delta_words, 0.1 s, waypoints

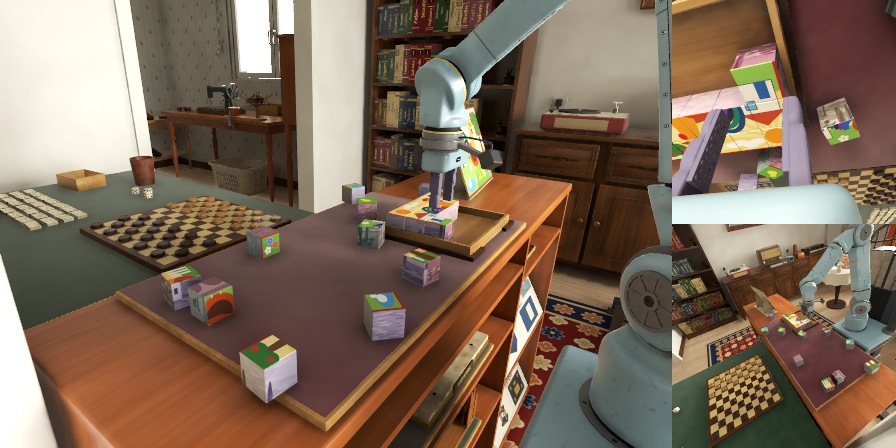R 174 207 688, 0 100 0, -61 0 -79, 46. Base. Camera 309, 0 34 94, 100 0 0

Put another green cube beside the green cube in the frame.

R up 3 tipaway 0 B500500500
